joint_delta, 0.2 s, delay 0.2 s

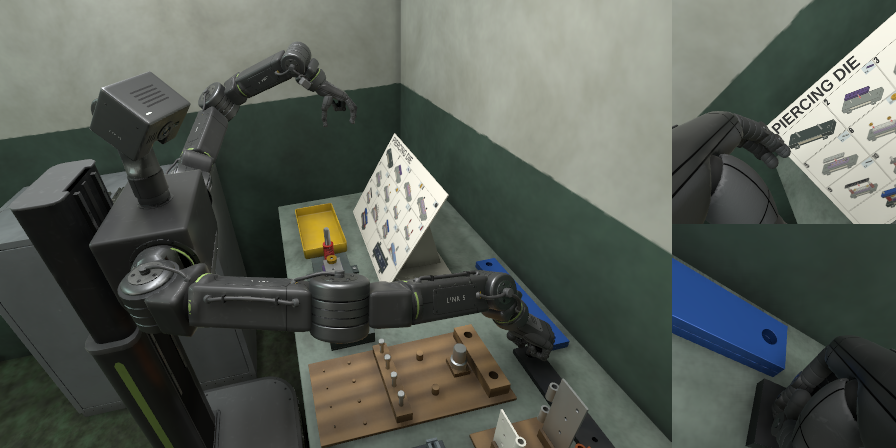R joints 93 25 -120 42 85 -44 49, 737 -300 7, 0 0 -100, 94 -35 0, 0, tips 18 37 68, 14 43 106, 5 37 62, -8 33 56, -19 32 51. L joints 150 62 -121 99 -81 79 -148, 500 327 334, 0 0 -100, -100 0 0, 65, tips 13 0 104, 20 -78 105, 5 -78 105, -8 -34 56, -18 -33 50. Torso joints 611. Base. Camera 312 -739 680, 12 83 -54, 98 -19 -9

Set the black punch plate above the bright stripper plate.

R504451499519467473576500t501500500i501494498m500500500r500500500l500500500 L500501500500500500499501t500501500i500499500m500500500r500500499l500500499 B500500500
